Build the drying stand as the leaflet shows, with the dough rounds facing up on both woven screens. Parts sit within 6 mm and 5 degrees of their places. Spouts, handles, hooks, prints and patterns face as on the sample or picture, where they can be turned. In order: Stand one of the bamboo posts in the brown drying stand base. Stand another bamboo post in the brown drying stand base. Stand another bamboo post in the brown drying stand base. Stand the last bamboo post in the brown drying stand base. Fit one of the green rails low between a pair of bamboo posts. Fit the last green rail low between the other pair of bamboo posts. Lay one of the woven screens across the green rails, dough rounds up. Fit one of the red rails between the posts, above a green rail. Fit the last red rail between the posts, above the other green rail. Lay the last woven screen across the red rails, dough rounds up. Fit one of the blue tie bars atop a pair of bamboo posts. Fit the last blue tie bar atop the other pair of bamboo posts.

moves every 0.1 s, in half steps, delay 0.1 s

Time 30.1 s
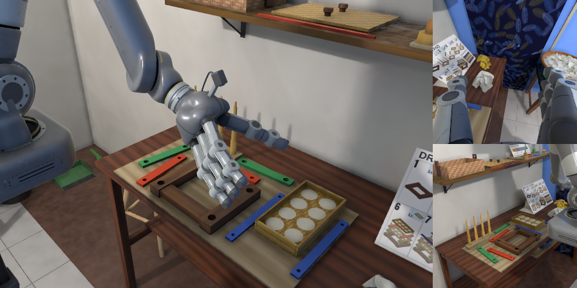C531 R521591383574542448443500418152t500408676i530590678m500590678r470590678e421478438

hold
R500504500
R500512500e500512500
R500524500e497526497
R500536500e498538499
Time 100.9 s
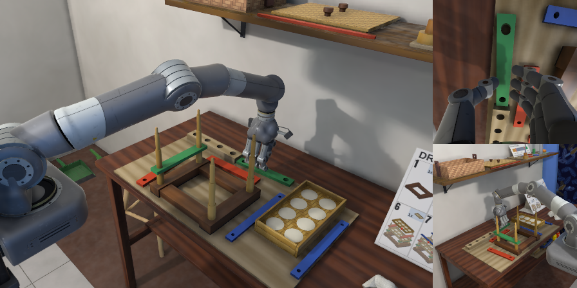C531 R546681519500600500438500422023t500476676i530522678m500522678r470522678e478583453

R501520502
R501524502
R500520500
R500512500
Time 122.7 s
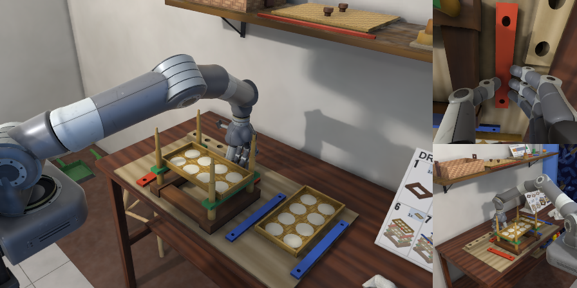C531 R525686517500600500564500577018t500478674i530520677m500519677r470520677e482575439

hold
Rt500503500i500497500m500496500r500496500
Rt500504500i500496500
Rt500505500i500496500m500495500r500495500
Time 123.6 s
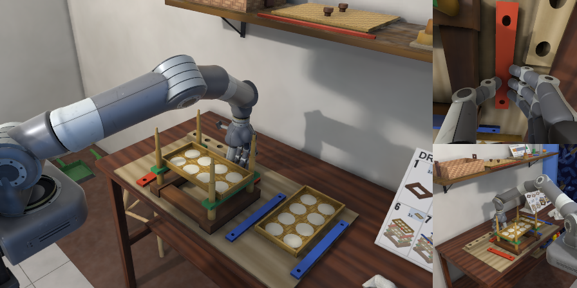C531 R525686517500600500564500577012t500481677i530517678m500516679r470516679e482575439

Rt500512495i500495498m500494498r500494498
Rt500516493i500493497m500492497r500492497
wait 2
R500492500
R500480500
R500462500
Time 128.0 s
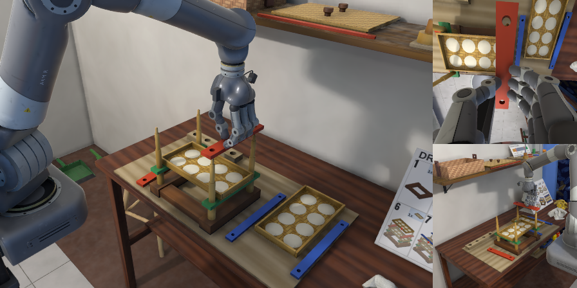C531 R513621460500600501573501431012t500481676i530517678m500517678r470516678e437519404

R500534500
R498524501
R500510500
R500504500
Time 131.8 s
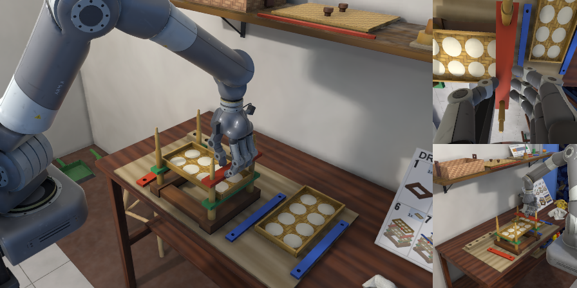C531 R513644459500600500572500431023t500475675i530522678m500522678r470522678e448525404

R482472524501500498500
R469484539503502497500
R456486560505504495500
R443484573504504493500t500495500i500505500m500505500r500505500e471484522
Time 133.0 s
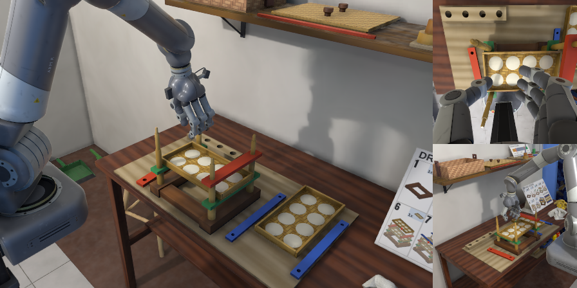C531 R482633500513599509567498426051t500462676i530537678m500537678r470537678e431517418

R419522561510506491500
R420530555510506491500e484500531
R419540547509506489500e487502535
R421550538511508489500e484504542
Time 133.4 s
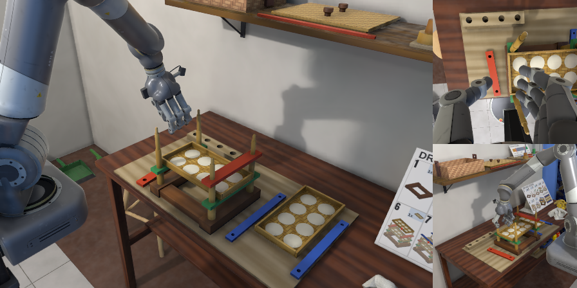C531 R464638514521597515563498423052t500462676i530537678m500537678r470537678e426516425

R433556522511508489500
R446562506511506489500
R462550498508504492500
R482528495505504495500e477500523
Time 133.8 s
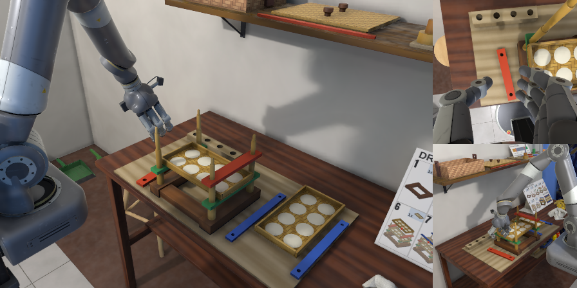C531 R450651520531593521559498419052t500462676i530537678m500537678r470537678e423517435

R495512495e471498514
R497508497e473496509
R499506496501500498500e475496509
R498508494501502498500e474496511
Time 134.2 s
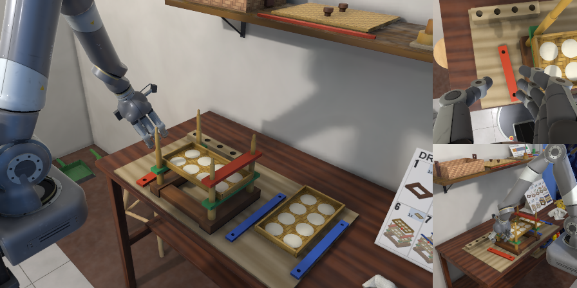C531 R447655519533592522558499418052t500462676i530537678m500537678r470537678e417517439

R494512493e467500517
R495516495e462500521
R496512495e460500519
R497506497501500498500e458500513
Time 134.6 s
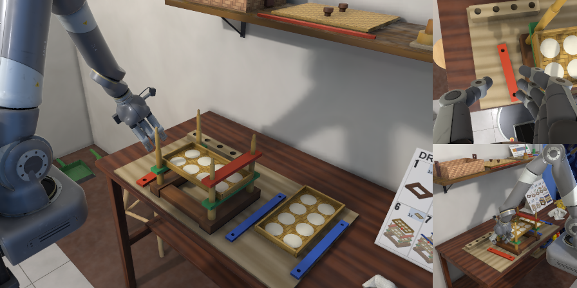C531 R446658518534591522557499418052t500462676i530537678m500537678r470537678e410517443

Re457500510
R498504499501502498500e460502513
R497510497e465504516
R496512495e467506517
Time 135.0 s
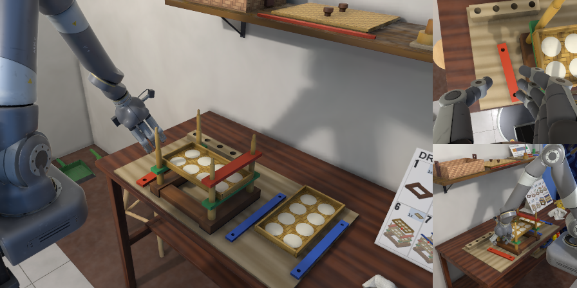C531 R446659517536590523557499418052t500462676i530537678m500537678r470537678e401517446

R496510495e465506516
R498504499501502498500e462506512
R498504499503502497500e466506511
R497508497e472506512
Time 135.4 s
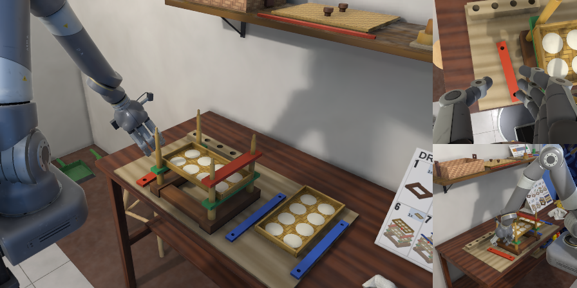C531 R445661517537590524556499417052t500462676i530537678m500537678r470537678e394518449

R497510497e475508513
R498508499501500498500e475508513
R497508497e474508511
R496512495501502498500e465512516
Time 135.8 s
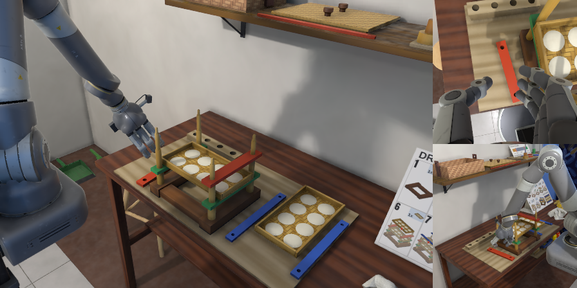C531 R444663516538589525556499417052t500462676i530537678m500537678r470537678e388520452

R493522489503504495500e439524529
R488532487505504495500
R488536487505504495500
R490536486505502495500
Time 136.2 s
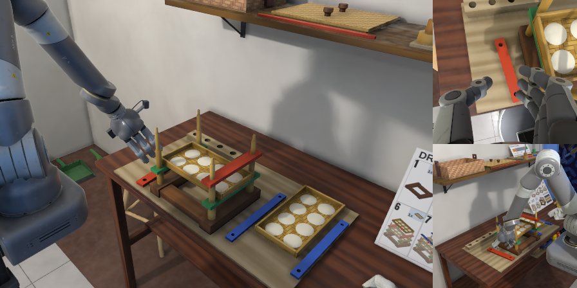C531 R443667514541588526554500416052t500462676i530537678m500537678r470537678e376524458

R492536488505502495500
R493540489503502495500
R496534495
R499518498
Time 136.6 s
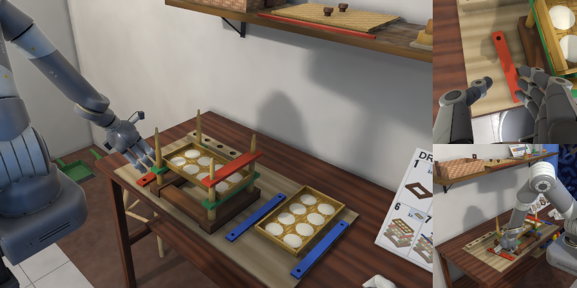C531 R441676512545585527552500415052t500462676i530537678m500537678r470537678e362535466

R499506498502500499500e499504504
hold
hold
R500500500
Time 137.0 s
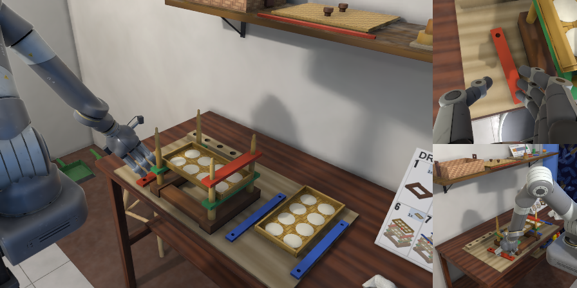C531 R441678511545585528552500415052t500462676i530537678m500537678r470537678e361537468

hold
R500506500
R500516500
R500522500
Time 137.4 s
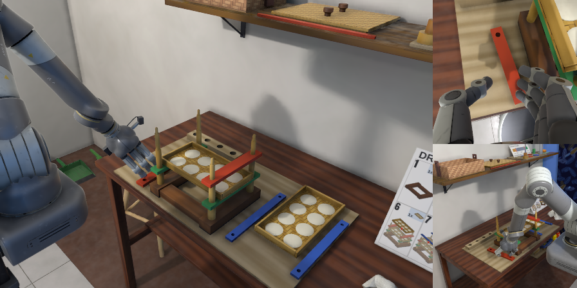C531 R441679511545585528552500415052t500462676i530537678m500537678r470537678e361538468

R500522500
R491514506e501508510
R476506519e497500497
R474506519e493502496
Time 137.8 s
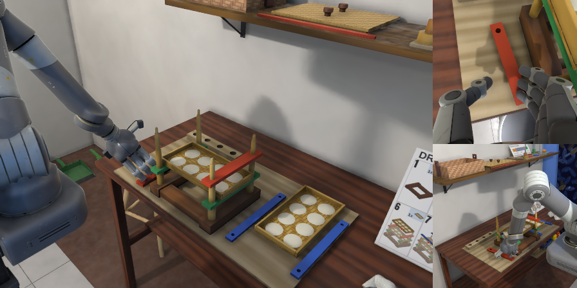C531 R440683512546585528552500415052t500462676i530537678m500537678r470540678e360541472

R481504513r500495500
R492502508r500493500
R497496505r500492500
R499490502r500492500
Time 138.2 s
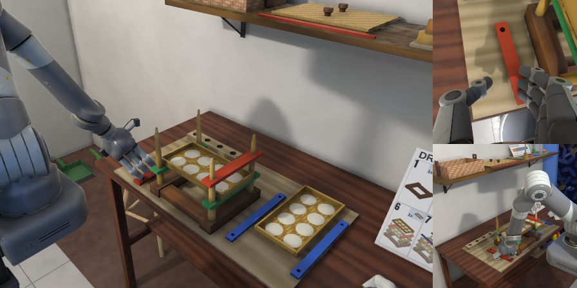C531 R437683514546585527552499415052t500462676i530537678m500537678r470540678e359541470

R500482500r500496500
R499482498r500501500
R500492500
hold
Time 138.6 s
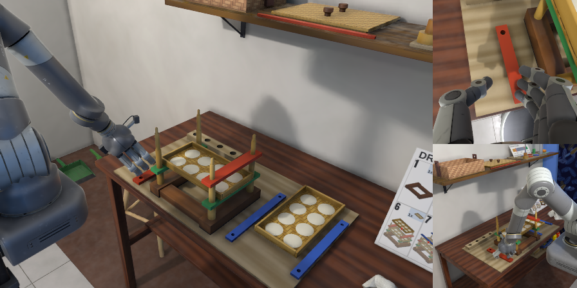C531 R436680514545585528552500415052t500462676i530537678m500537678r470535678e359538468

hold
R502498499499500502500
R504494501494496508500
R511490503489492513500t500504500i500496500m500496500r500496500
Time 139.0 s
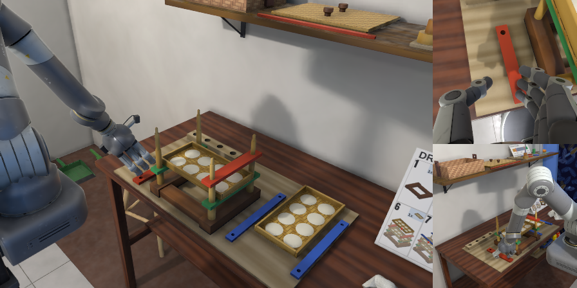C531 R437679515544586527553500415052t500462676i530537678m500537678r470536678e361537468

R521492507487490514500t500511500i500488500m500488500r500488500
R523496508487490514500t500511500i500488500m500488500r500488500
R526496512490492515500t500511500i500489500m500489500r500490500e604476493
R530496512489492513500t500503499i500498499m500498499r500498499e596484495
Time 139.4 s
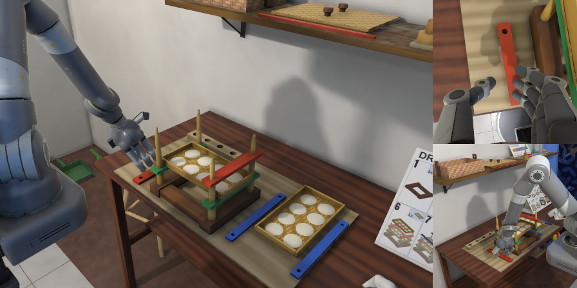C531 R441678516534592522559498419033t500470676i530527678m500527678r470526678e381529466

R535498513490490515500t500501500i500498500m500498500r500498500e596492497
R537500515490490515500t500502500i500498500m500499500r500498500e586498495
R532502512488490516500t500508498i500495499m500495499r500495499
R530502511484488517500t500501500i500498500m500498500r500498500
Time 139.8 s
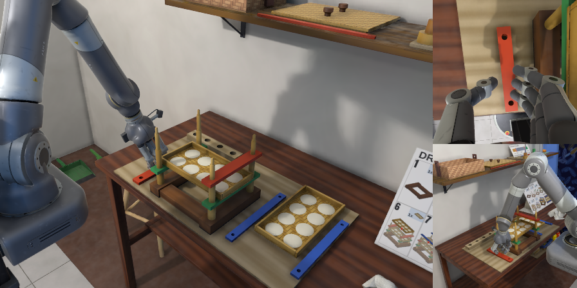C531 R448678519522596516564498423027t500473675i530523678m500524678r470523678e400527465

R525504508483488521500t500502500i500498500m500498500r500498500
R520506505483488521500t500506498i500496499m500496499r500496499
R515510502486488518500t500499501i500500501m500500501r500499500
R509512504490490515500t500499501i500501500r500502500
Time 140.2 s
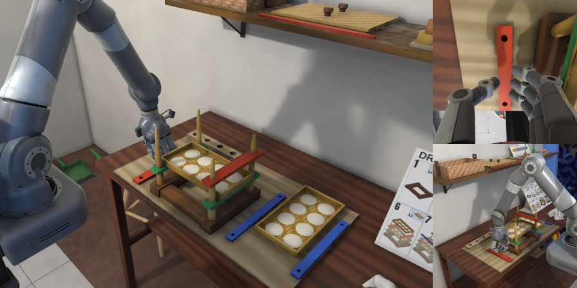C531 R452679520507600505571498430018t500478674i530520677m500520677r470519677e416530466

R507508502492494510500m500502501r500503501
R502504501495496505500
Ri500501500
R499500498
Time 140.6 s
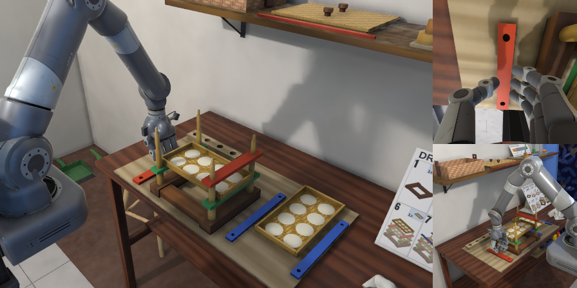C531 R453681520500600500574500433022t500476676i530521678m500522678r470522678e422534468

hold
hold
R500510500
R502520499
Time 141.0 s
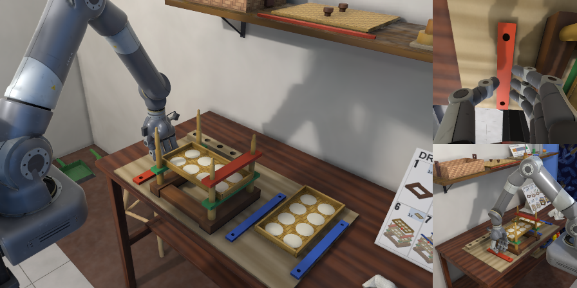C531 R453681520500600500574500433022t500476676i530522678m500522678r470522678e422534468

R502524499
R500520500
R500512500
hold
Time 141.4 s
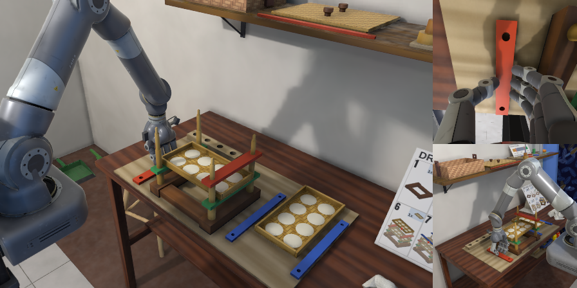C531 R453686520500600500574500433022t500476676i530522678m500522678r470522678e424537470

hold
Rt500503500i500497500m500495500r500496500
Rt500504500i500496500r500495500
Rt500504500i500496500m500494500r500495500
Rt500505500i500496500m500500499r500494499
